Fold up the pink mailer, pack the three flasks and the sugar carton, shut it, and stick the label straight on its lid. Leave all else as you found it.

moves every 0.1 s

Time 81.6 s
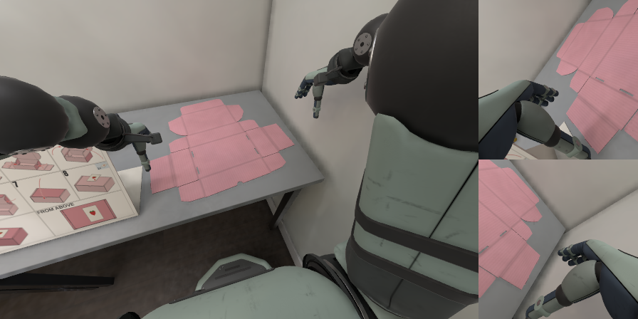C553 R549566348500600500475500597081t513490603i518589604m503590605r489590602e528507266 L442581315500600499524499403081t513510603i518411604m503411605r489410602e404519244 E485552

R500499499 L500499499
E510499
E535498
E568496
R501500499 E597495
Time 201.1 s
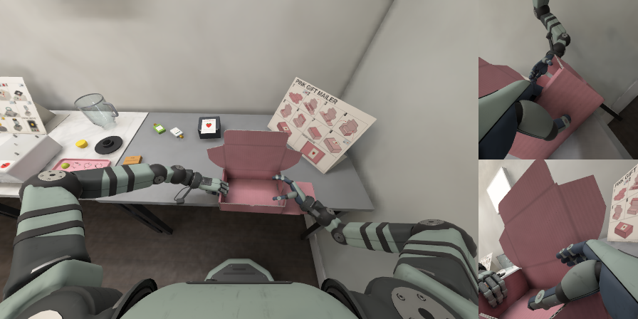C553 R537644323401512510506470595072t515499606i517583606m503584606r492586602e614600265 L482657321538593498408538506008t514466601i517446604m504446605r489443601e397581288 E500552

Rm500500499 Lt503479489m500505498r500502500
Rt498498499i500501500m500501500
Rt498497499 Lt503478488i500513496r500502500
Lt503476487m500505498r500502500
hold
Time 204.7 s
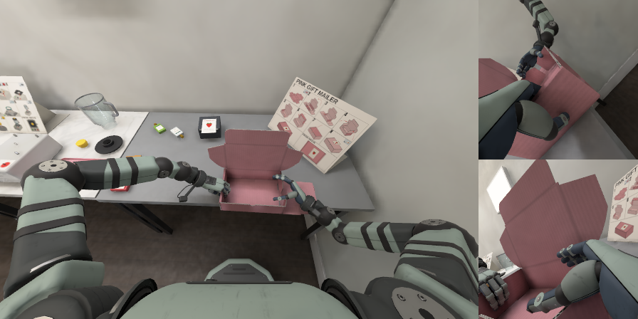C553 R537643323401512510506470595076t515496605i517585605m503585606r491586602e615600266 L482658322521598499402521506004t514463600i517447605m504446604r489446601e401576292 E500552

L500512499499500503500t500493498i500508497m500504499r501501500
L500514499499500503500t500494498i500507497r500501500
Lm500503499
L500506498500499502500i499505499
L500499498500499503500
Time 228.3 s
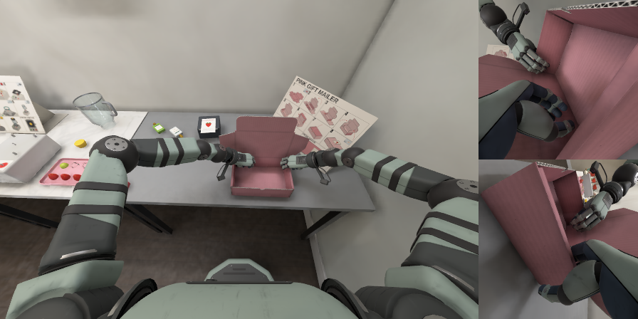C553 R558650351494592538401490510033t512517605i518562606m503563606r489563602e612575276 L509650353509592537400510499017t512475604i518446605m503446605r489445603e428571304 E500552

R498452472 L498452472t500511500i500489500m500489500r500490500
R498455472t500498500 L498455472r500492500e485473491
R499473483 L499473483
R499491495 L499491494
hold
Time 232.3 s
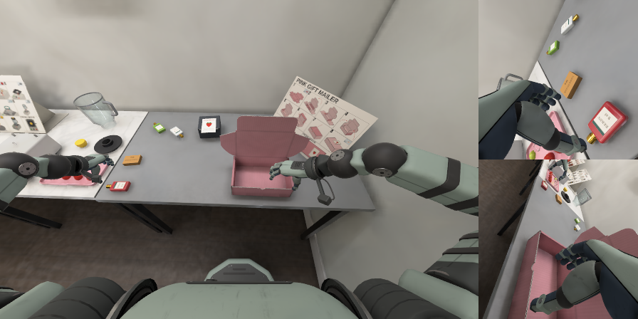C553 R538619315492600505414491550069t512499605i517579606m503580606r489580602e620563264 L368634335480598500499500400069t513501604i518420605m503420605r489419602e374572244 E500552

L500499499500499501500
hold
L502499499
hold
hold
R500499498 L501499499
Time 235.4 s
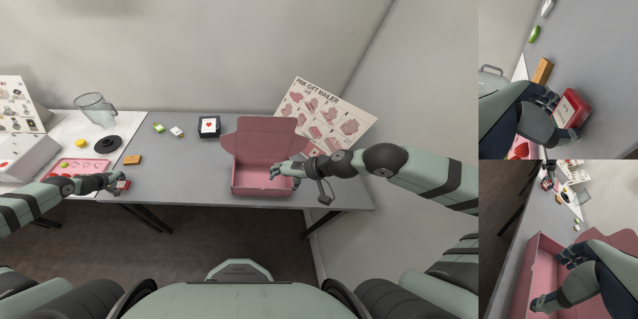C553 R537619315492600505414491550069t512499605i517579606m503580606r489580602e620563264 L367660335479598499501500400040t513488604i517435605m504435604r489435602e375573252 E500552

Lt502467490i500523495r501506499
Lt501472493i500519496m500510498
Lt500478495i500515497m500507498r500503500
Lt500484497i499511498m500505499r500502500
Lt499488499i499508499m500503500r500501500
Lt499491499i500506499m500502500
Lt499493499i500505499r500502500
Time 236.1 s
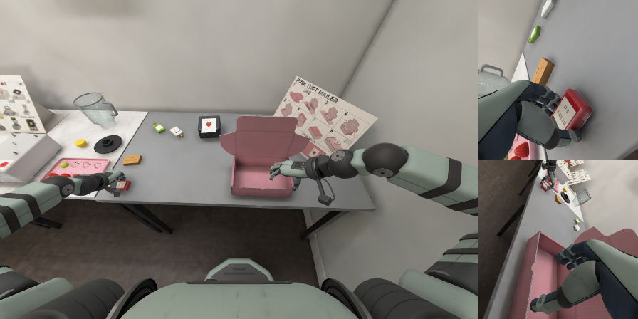C553 R537619315492600505414491550069t512499605i517579606m503580606r489580602e620563264 L367660335479598499501500400042t513490605i518436605m503436605r489436602e375573252 E500552

Lt500491499i500506499
L501496499t500486498i500508499m500503499
L501476498t501479497i500512498m500505499r500503499
L501454499t501476495i499513497m500506498r500504499
L501443499501501500500i499514497m500507498
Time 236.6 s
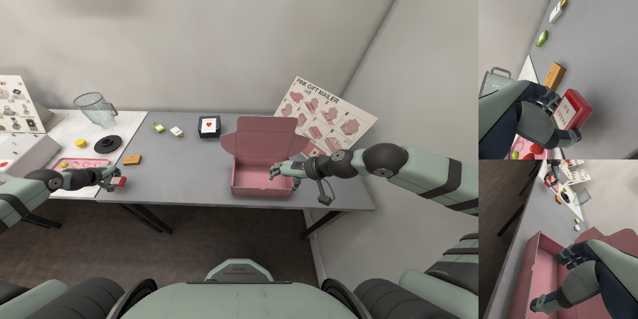C553 R537619315492600505414491550069t512499605i517579606m503580606r489580602e620563264 L367648335479598500501500400041t513490604i518437605m503436605r489437602e375573247 E500552

L504444499500503500500t501477496i499513497
L516452501499511500500t501479497i500513498m500506499
L530461504499521500500t501480497i500512498m500505499
L541474504500528500500t500481497i500511498r500502500
L547484502500530500500t500483498i500509498m500504499
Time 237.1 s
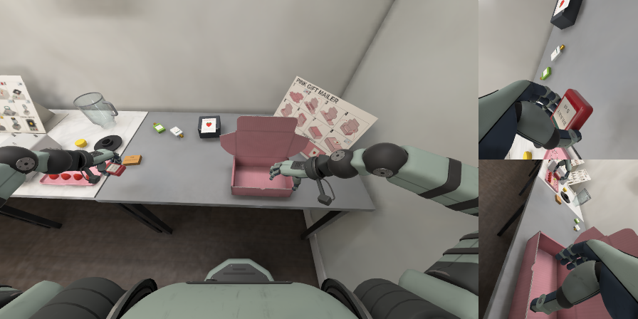C553 R537619315492600505414491550069t512499605i517579606m503580606r489580602e620563264 L380629337480598506469500405041t513490604i518437605m503437605r489437602e374571244 E500552

L550490498500529500500t500485498m500503499
L554492496500528500500t500486498
L556494494500525500500t500485498i500508499e501496510
L556496494500522500500t500483498i500510499e503495513
L556498494500520500500t500481497i500511498m500505499r501503499e504492516
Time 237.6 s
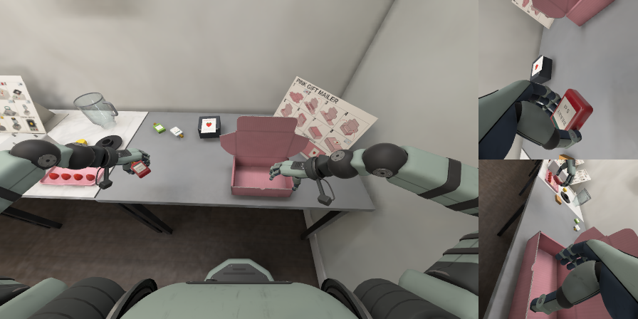C553 R537619315492600505414491550069t512499605i517579606m503580606r489580602e620563264 L409626335485598514429499429041t513490604i518437606m503436605r489437602e375568249 E500552

L555497496501519500500t500480497e506487519
L555498496500518499500t500481497
L555498497500517499500t500482497i499510498r500502500
L556500498500515500500
L556500500500514500500
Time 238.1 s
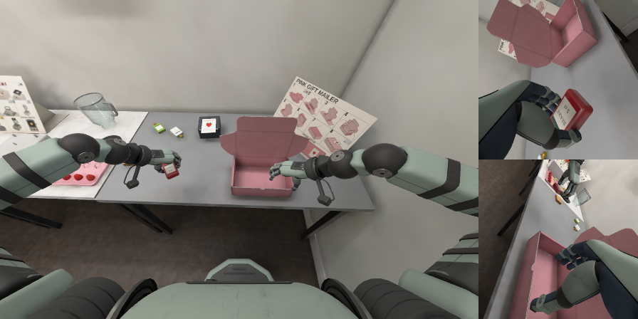C553 R537619315492600505414491550069t512499605i517579606m503580606r489580602e619563264 L439626334490598518411499454041t513490604i518437605m503437605r489437602e380561261 E500552

L556501501500514500500t500483498m501504499
L556501502500513500500
L555501503500512499500e528493537
L555501504500512499500e531496537
L554501505500512500500e534496536
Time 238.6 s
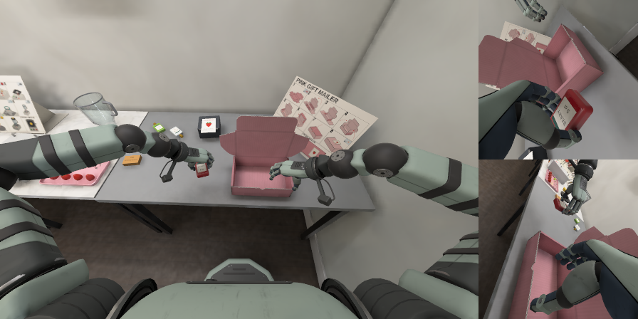C553 R537619315492600505414491550069t512499605i517579606m503580606r489580602e619563264 L465627336494598519403499474041t513490604i518437605m504436605r489437602e393555280 E500552

L555501506501511500500t500482497
L554502506501510499500
L555502507500510499500
L555502508500510500500
L554502509500510500500e549506525
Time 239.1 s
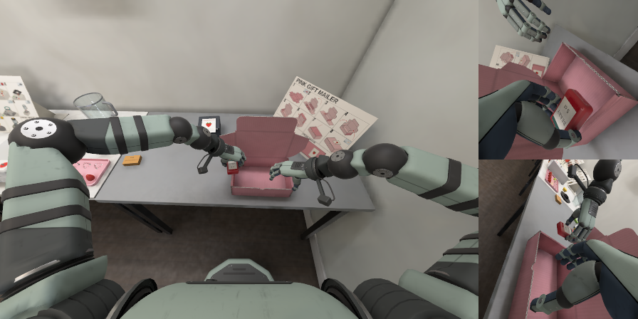C553 R537619315492600505414491550069t512499605i517579606m503580606r489580602e619563264 L498629340498598520400499495041t513490604i518437605m504436605r489437602e416553297 E500552

L553502509501510500500
L549502508501509499500
L532501505
hold
L498498499500500500500
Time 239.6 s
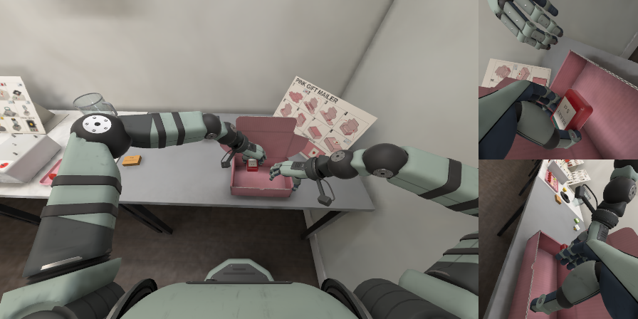C553 R537619315492600505414491550069t512499605i517579606m503580606r489580602e618563263 L514630343501598521400500505041t513490604i518437605m504436605r489437602e433556303 E500552

hold
hold
hold
hold
L498500499
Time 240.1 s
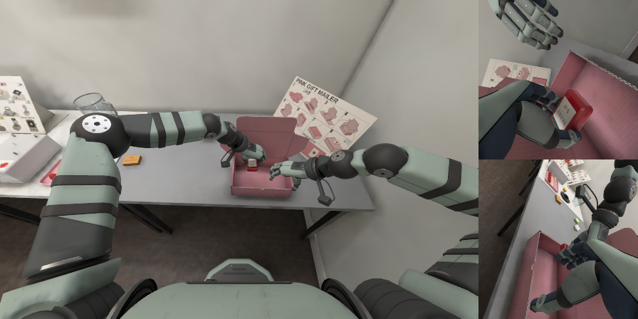C553 R537619315492600505414491550069t512499605i517579606m503580606r489580602e619563264 L514630343501598520400500506041t513490604i518437605m504436605r489437602e434555303 E500552

L497500499
hold
hold
hold
L499517500
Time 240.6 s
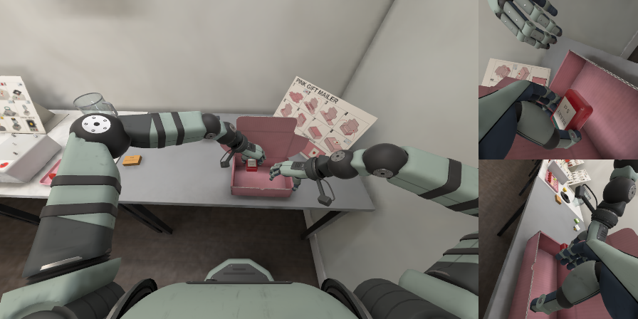C553 R537619315492600505414491550069t512499605i517579606m503580606r489580602e619563264 L514630343501598520400500505041t513490604i518437605m504436605r489437602e433556303 E500552

L499536501
L498546501
L498545502e507533506
L498542501
L499536500
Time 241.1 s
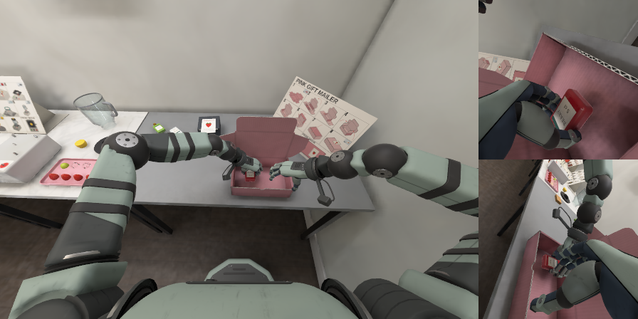C553 R537619315492600505414491550069t512499605i517579606m503580606r489580602e619563263 L514652344501598520400500506041t513490604i518437605m504436605r489437602e436570306 E500552

L499526499
L499516499t500487499i500508499m500503500
L499507499t500496500i500503500m500501500r500501500
Lt500501500i500499500m500499500r500499500
hold
Li500499500m500499500r500498500
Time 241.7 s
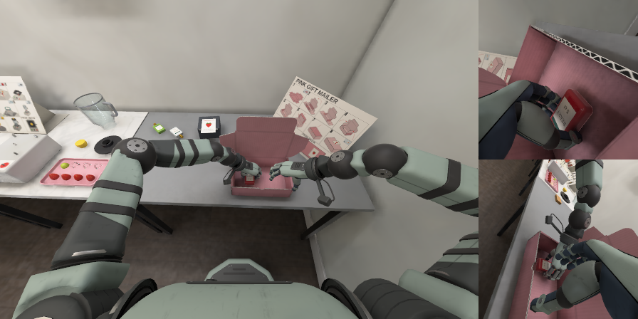C553 R537619315492600505414491550069t512499605i517579606m503580606r489580602e619563264 L514660345501598520400500506045t513492604i518435606m504435605r489436602e438575306 E500552

Lt500501500i500499500m500499500
Lt500503500i500497500m500497500r500497500
Lt500506500i500491500m500492500r500491500
Lt500506500i500491500m500491500r500490500
Lt500502500r500493500
Lt500499500
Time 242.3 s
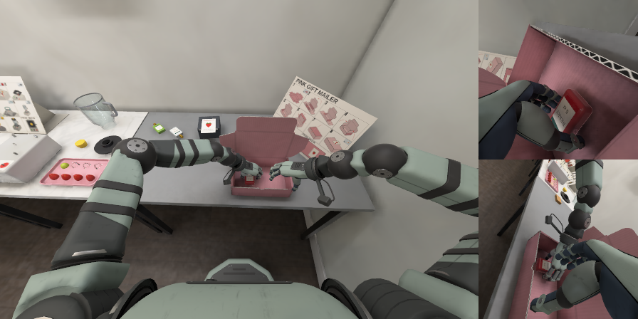C553 R537619315492600505414491550069t512499605i517579606m503580606r489580602e619563264 L514660345501598520400500506058t513498604i518427606m504427605r489426602e438575306 E500552

hold
hold
hold
L499477499
L499454499
L499442499e492466496
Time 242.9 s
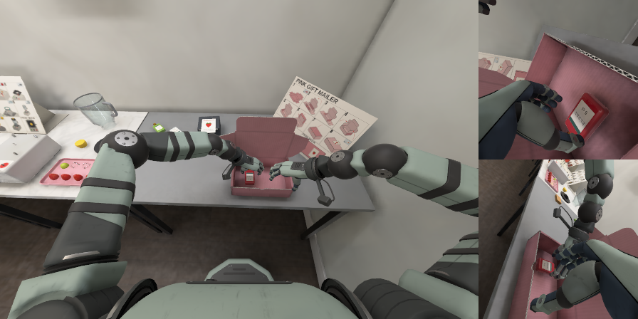C553 R537619315492600505414491550069t512499605i517579606m503580606r489580602e619563263 L514648345501598521400500505058t513496604i518426606m504426605r489425602e436568306 E500552

L496445498t500502500i500498500m500498500r500498500e490470494
L484455500501497500500t500505500i500495500m500494500r500494500
L469467503501493501500i500495500m500495500
L455482504501490501500
L447494505502489501500
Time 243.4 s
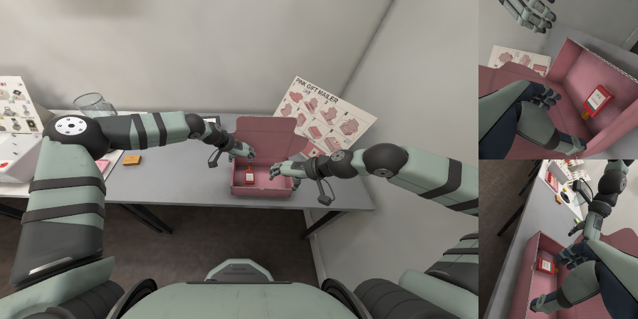C553 R537619315492600505414491550069t512499605i517579606m503580606r489580602e619563264 L499630346498597522400499495068t513501604i518421606m504420605r489420602e424555301 E500552

L444501505502489501500e461500484
L445501505502488501500e463503483
L445502505502488501500e465503481
L445501505502488501500e468503480
L445501506502488502500e471503480
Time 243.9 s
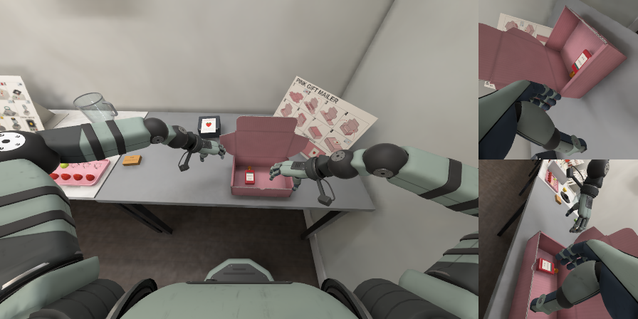C553 R537619315492600505414491550069t512499605i517579606m503580606r489580602e619563264 L470631350491596525404498473069t513502604i518420606m504420605r489420602e405555291 E500552

L445501506502488502500e473504479
L445502505502488501500
L445501505502488501500
L446501505502488502500
L445501506502488502500
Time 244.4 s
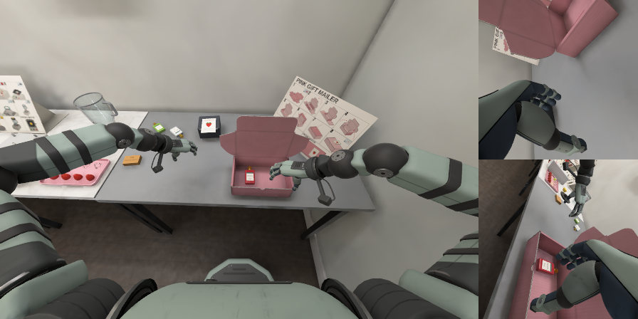C553 R537619315492600505414491550069t512499605i517579606m503580606r489580602e619563264 L444632353484595525411497454069t513502604i518420606m504420605r489420602e392557279 E500552

L445501506502488501500
L446501505502488501500
L446500505502488501500e487509484
L445501506502488502500
L445502506502488502500
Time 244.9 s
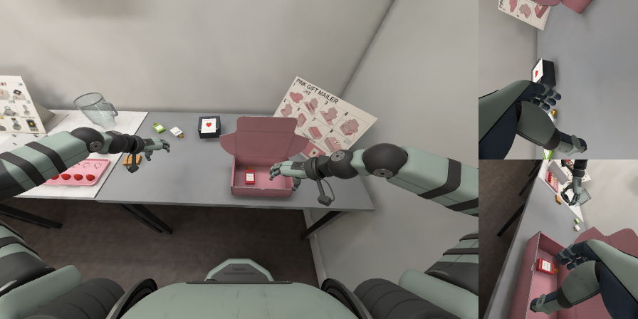C553 R537619315492600505414491550069t512499605i517579606m503580606r489580602e620563264 L412633357475594524425497434069t513502604i518420606m504420605r489419602e384561270 E500552

L447501506503488501500
L446500505503488501500
L447500505502489502500
L446501506502488502500
L446501506502488501500
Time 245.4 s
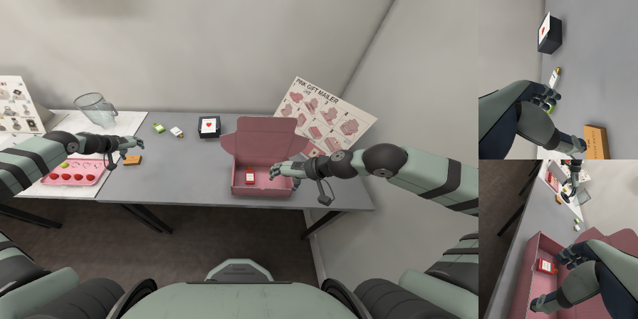C553 R537619315492600505414491550069t512499605i517579606m503580606r489580602e620563264 L383634361468592522441498420069t513502604i518420606m504420605r489419602e382563266 E500552

L446501505502488501500
L450500505502489502500e503508508
L469500503502493501500
L489499500501497501500
L500498499
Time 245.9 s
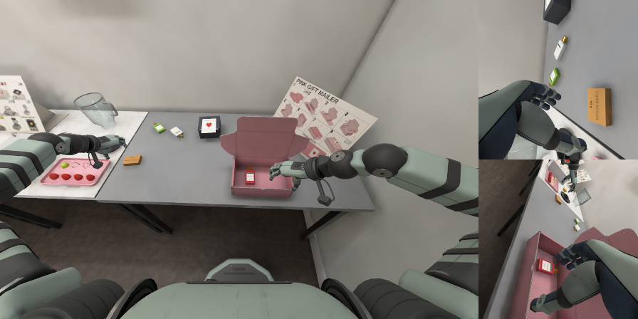C553 R537619315492600505414491550069t512499605i517579606m503580606r489580602e620563264 L366634363465591520451500413069t513502604i518420606m504420605r489419602e383566268 E500552

hold
hold
hold
hold
L502499499
hold
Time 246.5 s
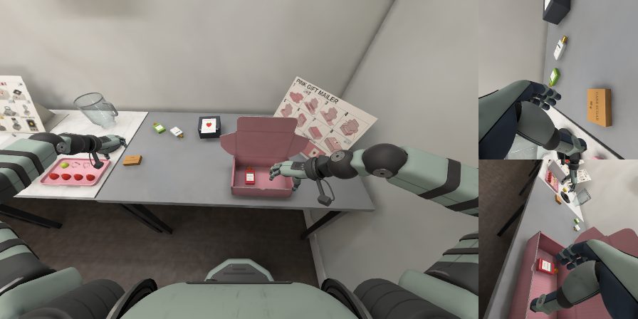C553 R537619315492600505414491550069t512499605i517579606m503580606r489580602e620563264 L366634363464591519451500413069t513502604i518420606m504420605r489419602e382566268 E500552

hold
hold
B502503497
B507511489
B515522477
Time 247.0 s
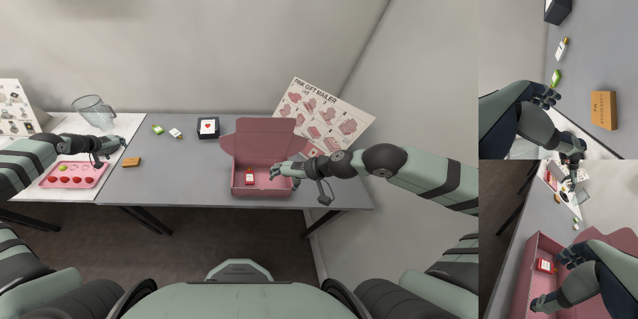C553 R537619316492600505414490550069t512499605i517579606m503580606r489580602e619563265 L365634364464591520452500413069t513502604i518420606m504420605r489419602e382566268 E500552

B524533465
B531542456
B535548450
B537551447
B536549447
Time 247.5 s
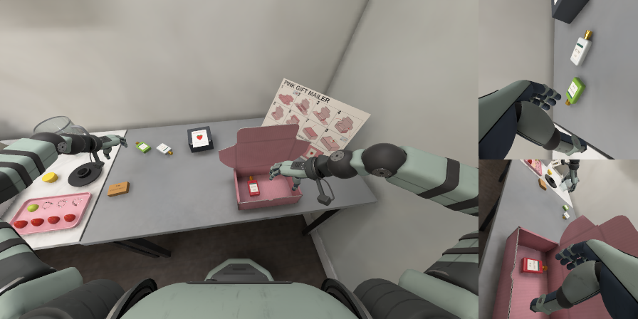C553 R538619315492600505414491550069t512499605i517579606m503580606r489580602e622563264 L366635363464591519451500413069t513502604i518420606m504420605r489419602e385566264 E500552

R502499497500500500500 B533545451
B529539458
B522531467
B514520479
hold
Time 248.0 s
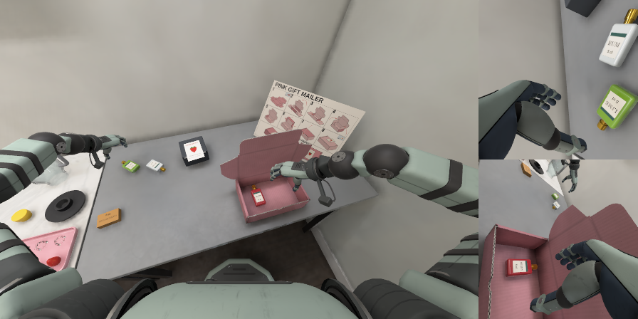C553 R538619314492600504414491550069t512499605i517579606m503580606r489580602e621563262 L367635363464591519451499413069t513502604i518420606m504420605r489419602e384566266 E500552

hold
hold
hold
hold
R498500502
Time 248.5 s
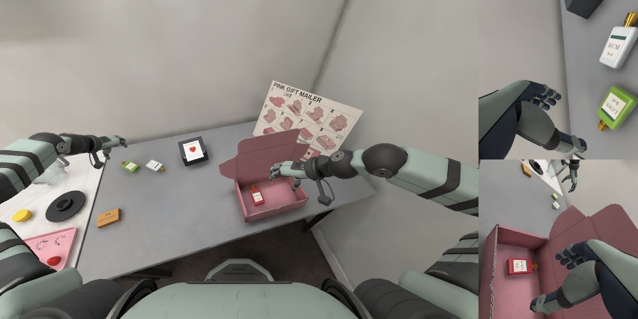C553 R537619315492600504414491550069t512499605i517579606m503580606r489580602e619563264 L366634363464591519451499413069t513502604i518420606m504420605r489419602e382566268 E500552

hold
hold
hold
hold
hold
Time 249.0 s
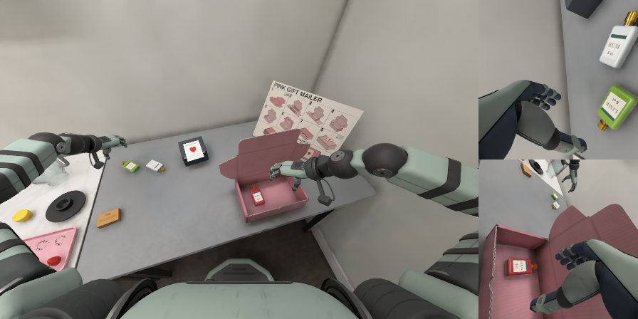C553 R537619315492600505414491550069t512499605i517579606m503580606r489580602e619563264 L366634363464591520451500413069t513502604i518420606m504420605r489419602e382566268 E500552

L505520498500499500500
L509540496500498500500
L507550496500498500500
L505548498t500498500m500502500r500502500
L502538498t500497500m500501500r500503500
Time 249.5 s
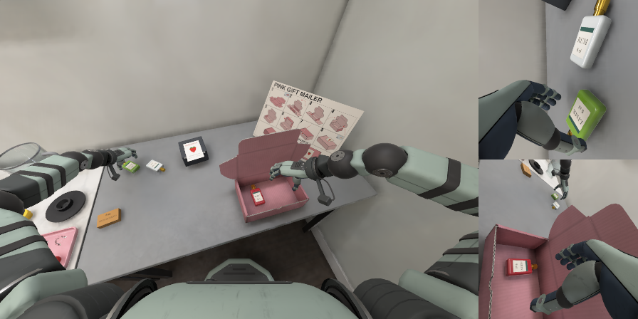C553 R537619315492600504414491550069t512499605i517579606m503580606r489580602e620563264 L369656362464591518454499411067t513501604i518420606m504421605r489420602e384574272 E500552

L501524499t500487501i500506501m500504500
L501510499t500499500i500502500m500501500
Lt500493500i500503500m500503500
Lt500505499i500499499m500499500
Lt500501499i500498499m500502500r500502500
L500499499t500499500i500502500m500505500r500505500
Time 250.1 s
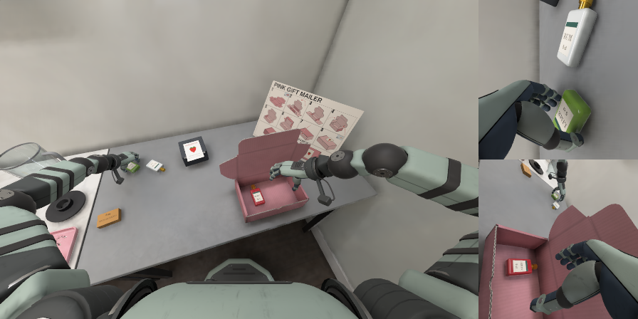C553 R537619315492600504414491550069t512499605i517579606m503580606r489580602e620563264 L369660362464591519453500412059t513495605i518424606m504423605r489422602e385577273 E500552

Lt500493500i500506500m500509500r500508500
Lt500494500i500510500m500510500r500510500
Li500511500m500505500r500505500
Lt500502500i500505500m500505500r500505500
Li500504500r500504500
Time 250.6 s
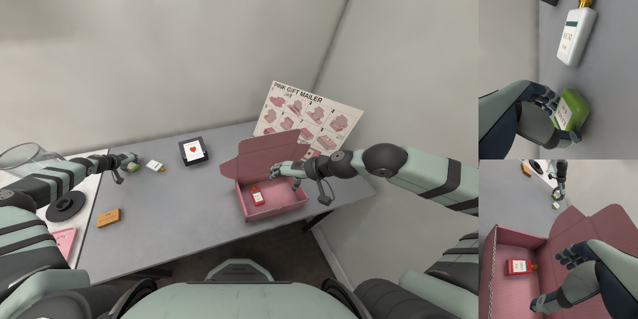C553 R537619315492600504414491550069t512499605i517579606m503580606r489580602e620563264 L369660362464591519453500412045t513491604i518434605m504433605r489432602e385577273 E500552

Lt501485498i500507499m500504499r500506500
Lt502468493i499515497m500507498
Lt504458486i499521494m500511496
Lt503464489i499520495m500511497r501506499
Lt502467490i500521495m500513497
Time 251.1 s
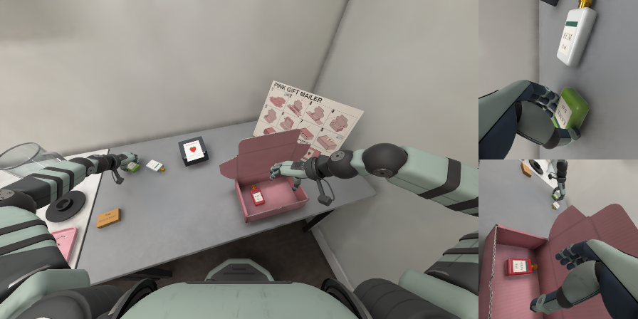C553 R537619315492600504414491550069t512499605i517579606m503580606r489580602e620563264 L369660362464591519453500412040t514487604i517435605m503435605r489437602e385577273 E500552

L501499499t501472493i500517497m500512498
Lt500478496i500513498m500508499r500503499
Lt499483497i500509498m500506498r500501500
Lt499488499i500507499m501505499
Lt499491499i500505499m501504499r500500501
Lt499492499i500504499m500503499
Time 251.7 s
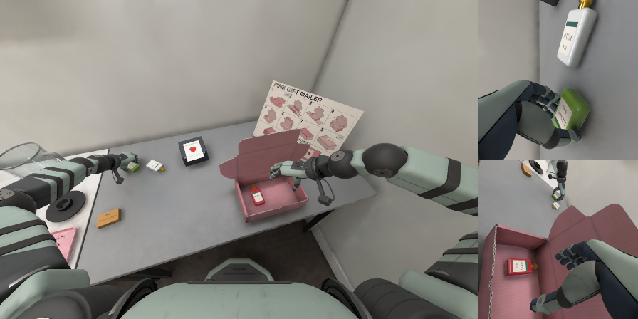C553 R537619315492600504414491550069t512499605i517579606m503580606r489580602e619563264 L369660362464591519453500412042t513489605i518435605m504435606r489439602e385577274 E500552

L500500499t499489499i500507499m500505499
Lt499484498i500510499m500507499r500501500
L500496499t500478496i500513498m500509498r500502500
L500477499t500477496
L501455499t500478496
L502442498t500480497i500511498e492477485
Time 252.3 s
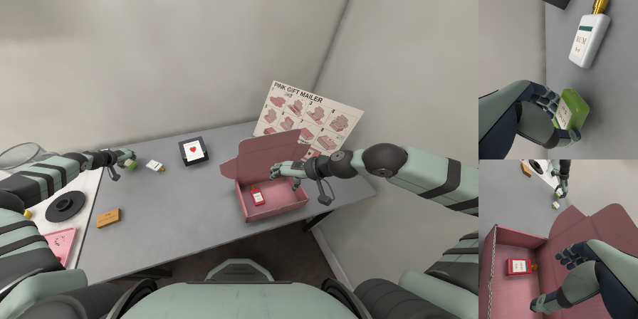C553 R537619315492600504414491550069t512499605i517579606m503580606r489580602e620563264 L369651362464591519453500411041t513489605i518436605m503436606r489439602e384572270 E500552

L504441496t500482497i500510498m500507498
L512445492500501500500t500483497
L521451487500503500500i499509498
L529457481500505500500t500484498i499508499
L534460476500505500500m501506498
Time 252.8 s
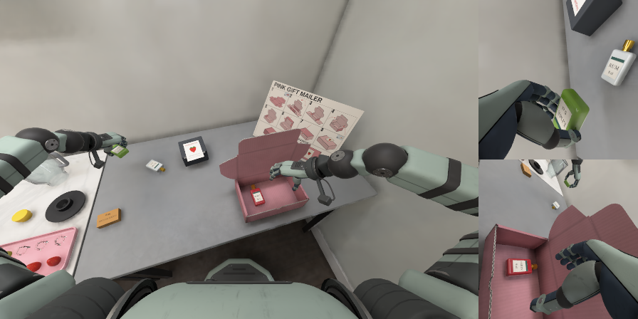C553 R537619315492600504414491550069t512499605i517579606m503580606r489580602e620563264 L375626358464591520451500413041t512490605i518436605m503436606r489440602e379563259 E500552

L537463475500506500500t500483498
L538463475500506500500
L538464475499506500500
L538465475499506500500
L540466476500506500500
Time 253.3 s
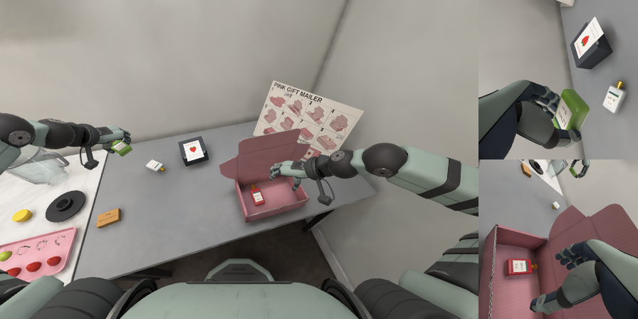C553 R537619315492600504414491550069t512499605i517579606m503580606r489580602e620563264 L396606345467591524441500419041t512489605i517436605m504436605r489439602e376561250 E500552

L542468477500506499500
L544470478499505499500
L547472479499505500500e505484507
L548474480500506500500
L549477481500506500500
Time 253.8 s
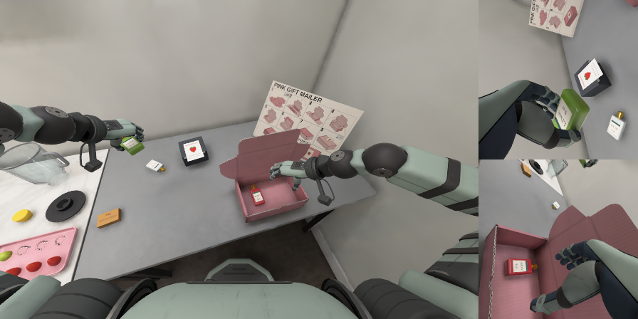C553 R537619315492600504414491550069t512499605i517579606m503580606r489580602e619563264 L419591334470591528433500426041t512489605i517436605m504436605r489439602e378554251 E500552

L549478481500506500500
L551480481500506500500
L551482482500506500500
L551484483500506499500
L553486484499506499500
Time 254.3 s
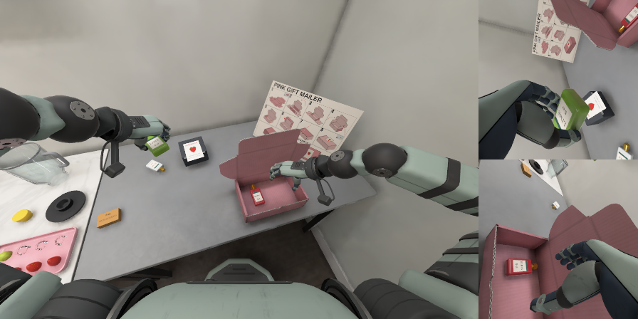C553 R537619315492600504414491550069t512499605i517579606m503580606r489580602e619563264 L445581324473591531425500433041t512489605i517436605m504436605r489439602e386539256 E500552

L553488484500507500500
L553491486500507500500e529473517
L555494486500507500500e532475519
L555499487500507499500e536477520
L554503489500507499500e537480520
